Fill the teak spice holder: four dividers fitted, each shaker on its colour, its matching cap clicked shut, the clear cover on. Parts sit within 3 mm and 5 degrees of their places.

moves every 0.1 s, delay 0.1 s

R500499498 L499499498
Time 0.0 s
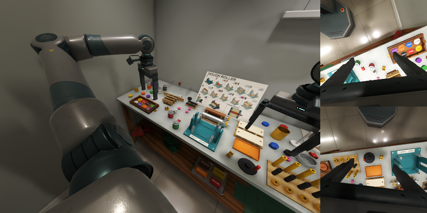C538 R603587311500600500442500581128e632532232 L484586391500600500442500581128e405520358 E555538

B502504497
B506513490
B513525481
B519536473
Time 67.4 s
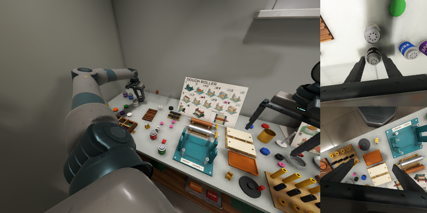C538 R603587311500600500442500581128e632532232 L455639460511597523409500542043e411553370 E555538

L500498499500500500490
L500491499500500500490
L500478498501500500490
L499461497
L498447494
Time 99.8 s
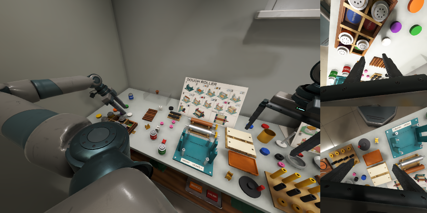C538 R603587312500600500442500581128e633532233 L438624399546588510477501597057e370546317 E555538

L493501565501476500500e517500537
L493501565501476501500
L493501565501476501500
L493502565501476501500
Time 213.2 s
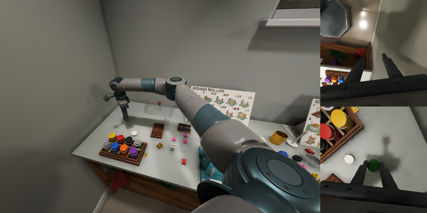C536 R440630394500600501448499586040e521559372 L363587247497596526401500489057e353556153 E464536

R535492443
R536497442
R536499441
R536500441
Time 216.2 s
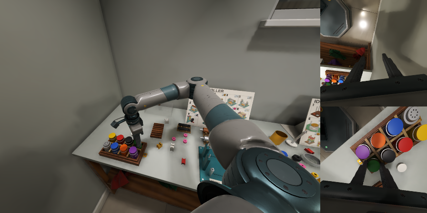C536 R468634347500600500448500586040e547560376 L363587247497596526401500489057e353556154 E464536

hold
hold
hold
R501499500
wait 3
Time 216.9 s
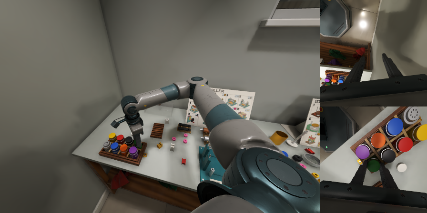C536 R468634346500600500448500586040e548560375 L363586247497596526401500489057e353556153 E464536

R501499499500500500514
hold
hold
hold
R502495500
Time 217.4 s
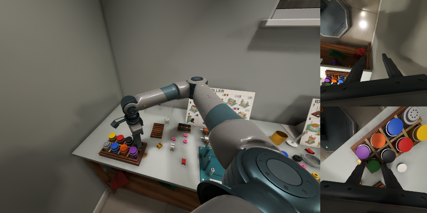C536 R468634346500600500448500586054e548560375 L363586247497596526401500489057e353556153 E464536

R501484501
R499475508
R492474523
R485481538
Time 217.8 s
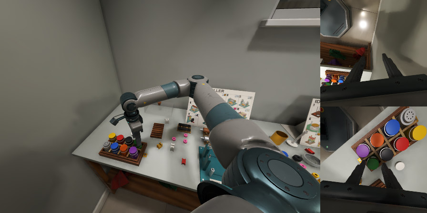C536 R468629347500600500448500586054e548558375 L363586247497596526401500489057e353556153 E464536

R479491550
R477501556
R478510557
R480519551
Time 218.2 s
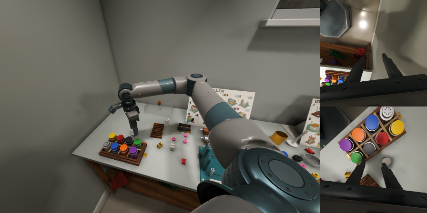C536 R461627363500600499448501586054e546556375 L363587247497596526401500489057e353556153 E464536

R486528537e484512499
R492533523
R497532511
R500525504
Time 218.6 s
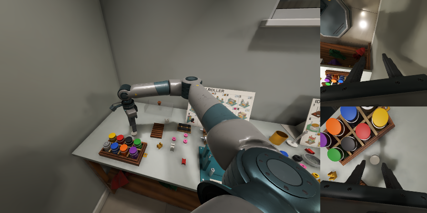C536 R456635375500600499448501586054e541559375 L363586247497596526401500489057e353556153 E464536

hold
R501507500
hold
hold
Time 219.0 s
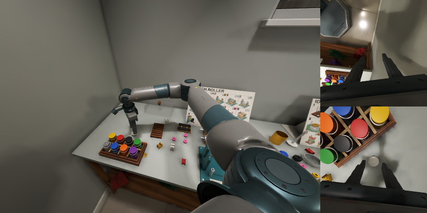C536 R456640376500600500448500586054e540562375 L363586247497596526401500489057e353556153 E464536

hold
R501507499
R501514499
R501520499
R501522499
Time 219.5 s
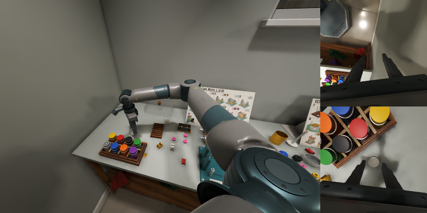C536 R455642376500600500448500586054e540564375 L363586247497596526401500489057e353556153 E464536

R501520499
R501515499
R501509500
hold
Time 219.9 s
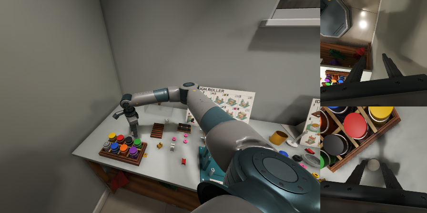C536 R455649375500600500448500586054e540567374 L363586247497596526401500489057e353556153 E464536

R501501500
hold
hold
R501499499500500500460
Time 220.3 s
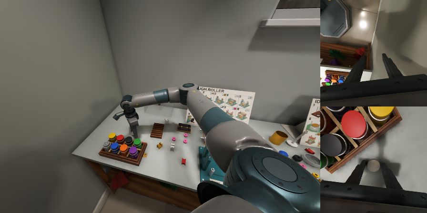C536 R455650376500600500448500586054e539568374 L363586247497596526401500489057e353556153 E464536

R501499499500500500460
R501499499500500500460
R501499500500500500490
R501491500500500500490
R501478500500500500490
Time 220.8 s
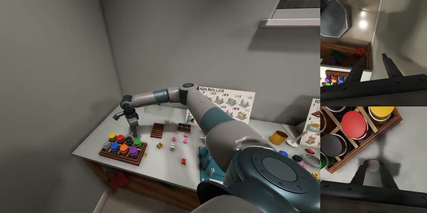C536 R455650375500600500448500586040e539568374 L363586247497596526401500489057e353556153 E464536

R500461499
R498448496
R489444487
R477450474
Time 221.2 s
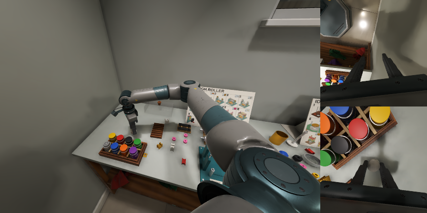C536 R455640375500600500448500586040e540563374 L363586247497596526401500489057e353556153 E464536

R465461462
R457475454e450485493
R453485450
R451490448
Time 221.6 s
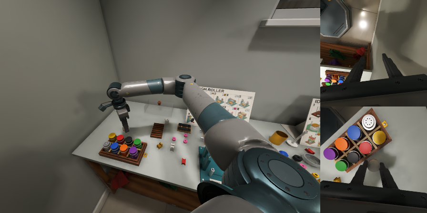C536 R445627365500600500448500586040e530556374 L363586247497596526401500489057e353556153 E464536

R454494450
R459498455
R469504465500501501500
R480512477
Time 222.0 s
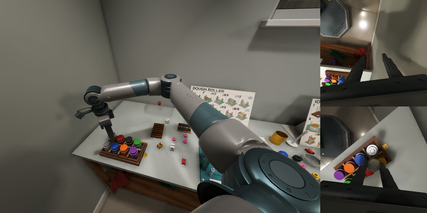C536 R430625349501600500448500586040e512555369 L363587247497597526401500489057e353556153 E464536

R490514487
R497510495
hold
hold
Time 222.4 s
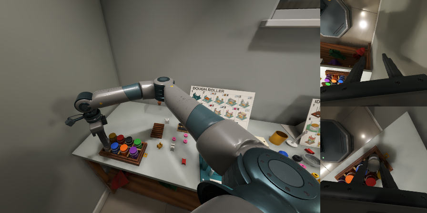C536 R424628343500600500449500586040e506557367 L363587247497596526401500489057e353556153 E464536

R501500499
hold
hold
hold
R502502501500499500500
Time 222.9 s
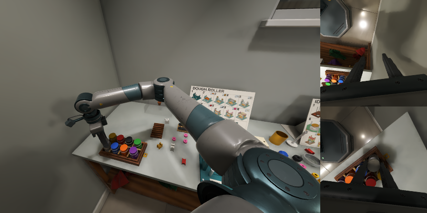C536 R424629343500600500449500586040e506557367 L363587247497596526401500489057e353556153 E464536

R502504501
R502508501
R502510500
R502511500
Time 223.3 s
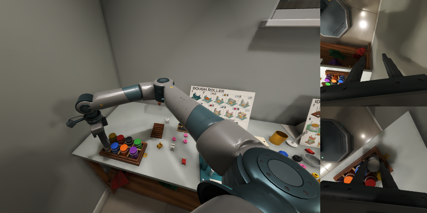C536 R424631343500600500448500586040e506558367 L363587247497596526401500489057e353556153 E464536

R502512500
R501512500
R501511500
R501511500
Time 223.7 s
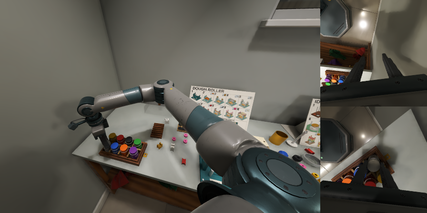C536 R424634343500600500448500586040e506560367 L363587247497596526401500489057e353556153 E464536

R501512500
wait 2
R502506500
R502502500
R502501500
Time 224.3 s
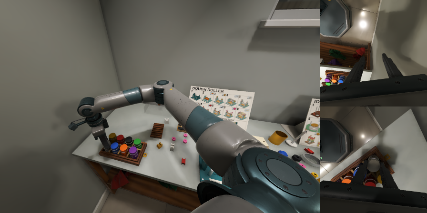C536 R424635344500600500448500586040e505561367 L363587247497596526401500489057e353556154 E464536

hold
hold
hold
R501499500
hold
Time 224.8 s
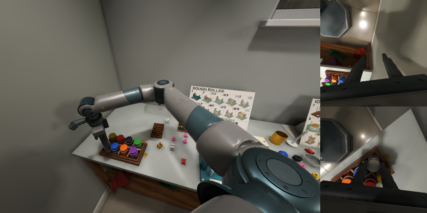C536 R424634343500600500448500586040e506561367 L363587247497596526401500489057e353556153 E464536

hold
hold
R502499500500500500514
hold
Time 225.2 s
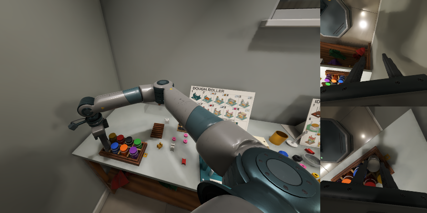C536 R424634343500600500448500586040e506561367 L363587247497596526401500489057e353556153 E464536

hold
R501499499
R501494499
R502483500
R506473506
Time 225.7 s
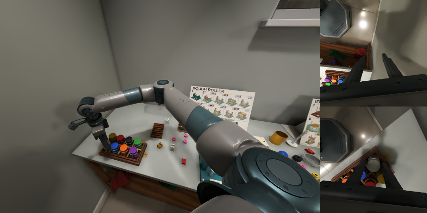C536 R424634343500600500448501586054e506560367 L363587247497596526401500489057e353556153 E464536

R516470520
R527475534
R537483546
R541490552
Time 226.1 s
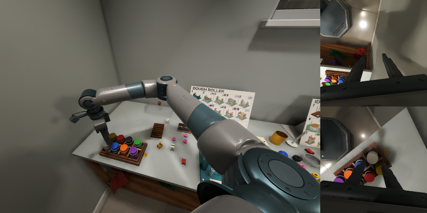C536 R428626349500600500448500586054e511556369 L363587247497596526401500489057e354556153 E464536

R543495554
R544497555
R544498555
R544498556
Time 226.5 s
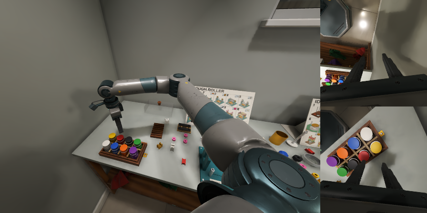C536 R441623366500600499448500586054e526555373 L363587247497596526401500489057e353556153 E464536

R544498556
R545498556501500500500
R545498556
R545498556e531497500
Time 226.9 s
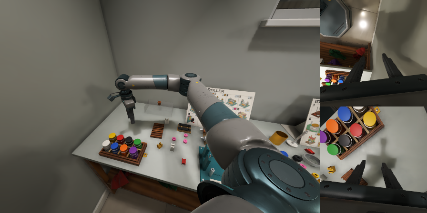C536 R455623384500600499448501586054e540555375 L363587247497596526401500489057e353556153 E464536

R544498556
R544498556
R544498556
R544498556
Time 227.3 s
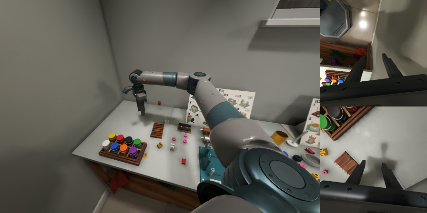C536 R469622403500600500448500586054e550554375 L363586247497596526401500489057e353556153 E464536

R544498556
R544498555
R543498555
R541498552
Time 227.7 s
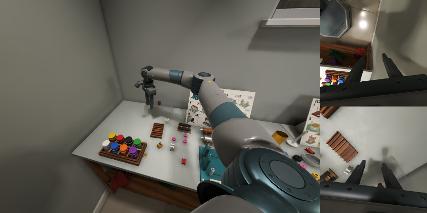C536 R483622421500600499448500585054e554554375 L363586247497596526401500489057e353556153 E464536

R537498546
R531499539
R525499531
R518499523
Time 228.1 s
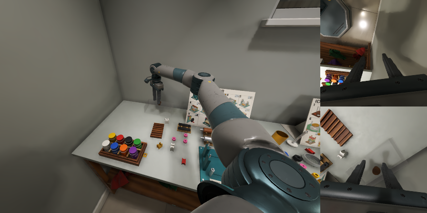C536 R495622437500600499448501586054e553554375 L363586247497596526401500489057e353556153 E464536

hold
hold
hold
hold
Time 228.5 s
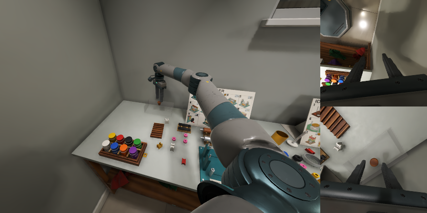C536 R499622443500600500448500586054e551554375 L363586247497596526401500489057e353556153 E464536

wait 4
R500499499
hold
hold
R501507500
R501515500
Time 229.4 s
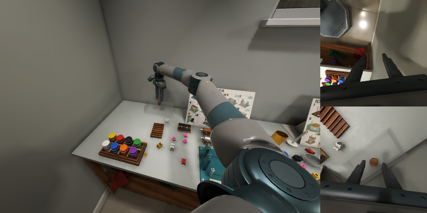C536 R499622443500600500448500586054e551554375 L363586247497596526401500489057e353556153 E464536

R501522500
R500524499
R500522499
R501517499
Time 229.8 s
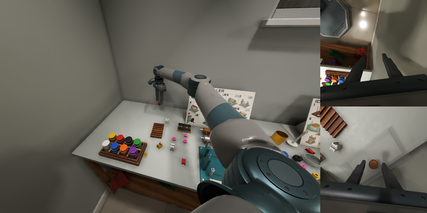C536 R499628443500600500448500586054e550557375 L363586247497596526401500489057e353556153 E464536

R501510499
R501504499
hold
hold
